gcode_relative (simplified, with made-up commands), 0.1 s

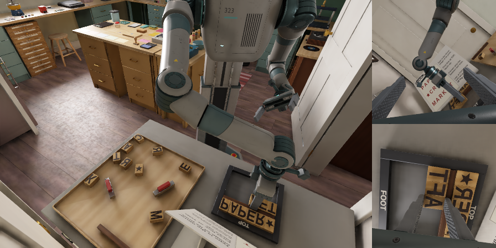R 625 37 874, 0 0 -100, 90 -43 0, 44. L 360 129 1059, 83 -54 15, -32 -67 -67, 128. Base. Camera 968 -223 1530, -75 1 -66, 0 100 2

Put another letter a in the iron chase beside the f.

T1 G91 G1 X-0.5 Y-0.1 Z-0.1 A-0.1 B0.2 C0.1 S53.8
